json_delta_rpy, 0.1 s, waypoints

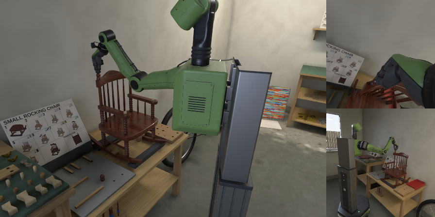R 646 -401 522, 0 0 -100, 81 -59 0, 0, tips 16 41 124, 24 47 125, 6 48 125, -10 41 62. Base. Camera 17 767 838, 18 -90 -39, -98 -21 3

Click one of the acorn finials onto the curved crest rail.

{"arm": {"position": {"x": 0.3, "y": 0.4, "z": 5.1}, "rotation": {"roll": 0.0, "pitch": 0.1, "yaw": 0.1}, "grip": 0.01, "thumb": {"thumb_x": -0.2, "thumb_y": -5.4, "thumb_z": -0.5}, "index": {"index_x": 1.4, "index_y": 9.2, "index_z": 1.4}, "middle": {"middle_x": 0.1, "middle_y": 9.7, "middle_z": 0.6}, "ring": {"ring_x": 0.0, "ring_y": -0.5, "ring_z": 2.0}}, "base": {"forward": 0.5, "left": 0.0, "turn_left": 0.0}}
